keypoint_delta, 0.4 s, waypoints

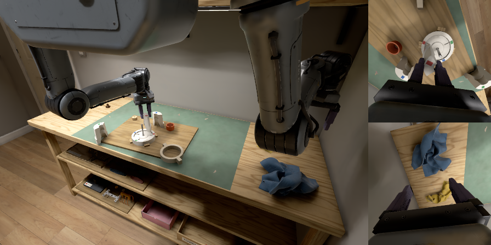R 451 338 571, 0 100 0, -91 0 42, 94. L -202 449 842, -1 100 0, -92 0 -40, 30. Base. Camera 598, 0 51 86, 100 0 0

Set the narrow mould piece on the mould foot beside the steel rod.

R500500500 L505511488529500511474499489 B500500500
